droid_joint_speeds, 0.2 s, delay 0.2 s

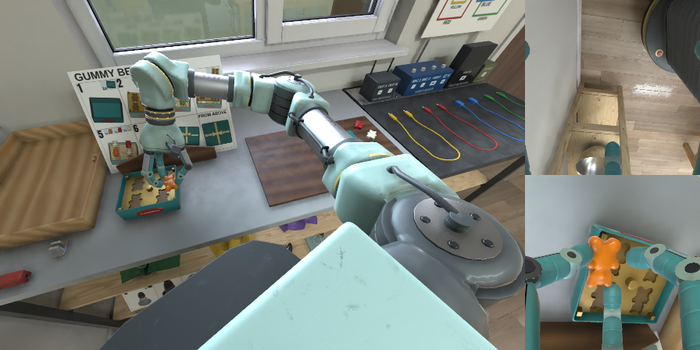R joints 81 26 -74 88 -115 109 148, 501 -52 107, -18 33 -93, 54 82 19, 37, tips 0 -28 147, 20 11 145, -25 14 147. L joints 36 117 -33 139 -99 92 -69, 223 431 168, 0 0 -100, 30 -95 0, 142, tips 0 82 147, 71 -41 147, -71 -41 147. Torso joints 355. Base. Head -37 50. Camera 86 -45 525, 51 -39 -77, -61 -80 0

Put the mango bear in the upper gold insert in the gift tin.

[-0.03, -0.43, 0.01, -0.58, -0.08, -0.16, 0.20, 0.84, 0.000, 0.000, 0.000, 0.000, 0.000, 0.000, 0.000, 0.000, 0.000, 0.00, 0.00, 0.00, 0.01, 0.00, 0.00, 0.01, 0.00, 0.000, 0.000, 0.000, 0.000, 0.000, 0.000, 0.000, 0.000, 0.000, 0.000, 0.000, 0.000, 0.00, 0.00, 0.00]
